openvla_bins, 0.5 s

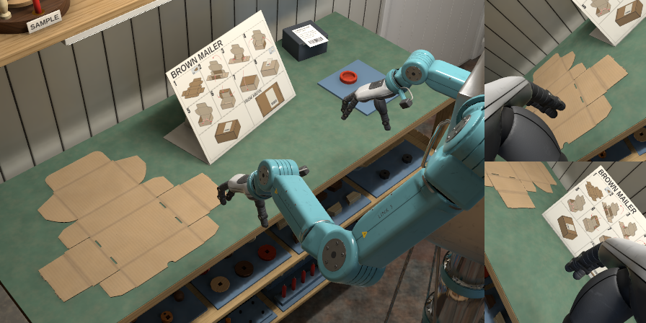R 328 -109 1841, 1 72 69, -91 -29 31, 96, tips 15 -12 123, 21 106 124, 4 106 125. L 7 113 1615, 1 72 69, 75 46 -49, 96, tips 15 12 123, 21 -106 124, 4 -106 125. Base. Camera 2197, -1 -72 -69

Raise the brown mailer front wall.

40 148 110 128 124 122 255 128 128 128 128 128 128 128 128 128 128 128 128 128 128 128 255 128 128 128 128 128 128 128 128 128 128 128 128
